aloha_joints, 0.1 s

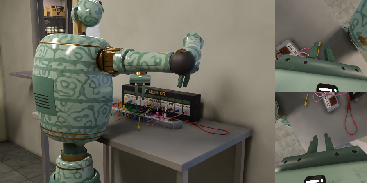R joints 97 87 -75 119 146 -111 -8, 373 -366 1086, 5 29 -96, 98 -20 -1, 23. L joints 74 3 -70 92 127 -110 -17, 347 -112 995, -37 -33 -87, -67 74 0, 23. Torso joints 331. Base. Camera -809 -1220 1311, 71 69 -18, 70 -72 0
[1.299, 0.045, -1.225, 1.607, 2.213, -1.923, -0.291, 0.21, 1.699, 1.517, -1.316, 2.071, 2.544, -1.940, -0.138, 0.21, 0.331, 0.000, 0.000, 0.000]

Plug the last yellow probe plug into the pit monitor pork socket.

[1.286, 0.045, -1.228, 1.604, 2.199, -1.919, -0.300, 0.21, 1.699, 1.517, -1.317, 2.071, 2.544, -1.940, -0.139, 0.21, 0.331, 0.000, 0.000, 0.000]
